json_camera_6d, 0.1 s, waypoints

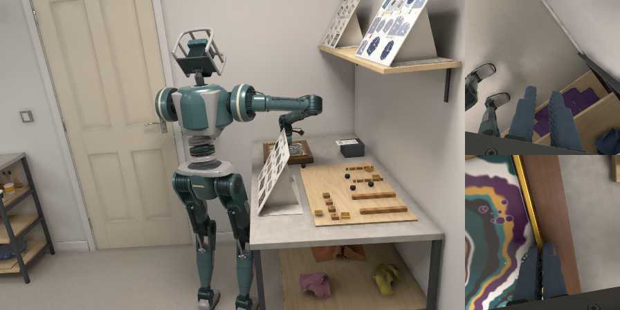R 317 1 2090, 11 94 32, -7 33 -94, 4. L -134 -111 2454, 11 94 33, 83 -27 49, 16. Base. Camera 770, -11 -94 -33
{"right": {"position": [0.317, 0.001, 2.090], "rotation": [0.992, -0.079, -0.097, -0.066, 0.325, -0.943], "gripper": 0.004}, "left": {"position": [-0.134, -0.111, 2.454], "rotation": [-0.549, -0.214, 0.808, 0.828, -0.268, 0.492], "gripper": 0.016}, "base": [0.000, 0.000, 0.000]}

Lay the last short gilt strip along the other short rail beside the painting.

{"right": {"position": [0.317, 0.002, 2.090], "rotation": [0.992, -0.085, -0.097, -0.064, 0.325, -0.944], "gripper": 0.016}, "left": {"position": [-0.134, -0.111, 2.454], "rotation": [-0.548, -0.222, 0.806, 0.830, -0.265, 0.491], "gripper": 0.016}, "base": [0.000, 0.000, 0.000]}
